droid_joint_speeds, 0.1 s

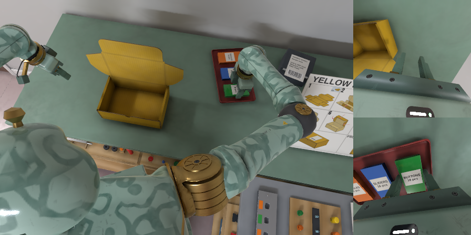R joints 53 76 -61 78 109 -85 -52, 428 -567 21, 0 1 -100, -97 24 0, 54. L joints 102 18 -98 67 127 -86 24, 604 65 172, 6 -24 -97, 75 66 -11, 35. Torso joints 303. Base. Camera 15 -166 903, 38 -13 -92, -31 -95 0

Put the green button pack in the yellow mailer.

[0.13, 0.43, 0.09, 0.63, 0.19, -0.25, 0.62, 0.62, 0.01, 0.03, 0.00, 0.05, -0.01, 0.01, 0.02, 0.68, 0.000, 0.000, 0.000, 0.00]
